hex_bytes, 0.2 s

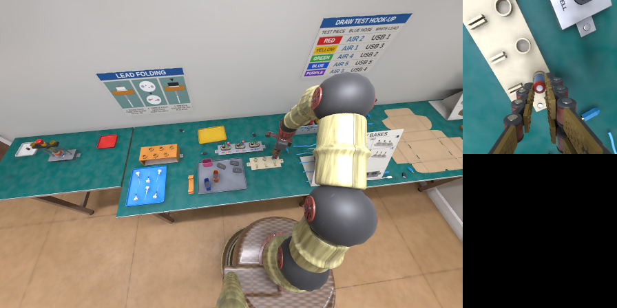R 263 876 512, 0 100 0, 28 0 96, 14. Base. Camera 930, 0 86 51, 100 0 0

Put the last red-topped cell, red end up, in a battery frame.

87A84066B800800800F11800800800
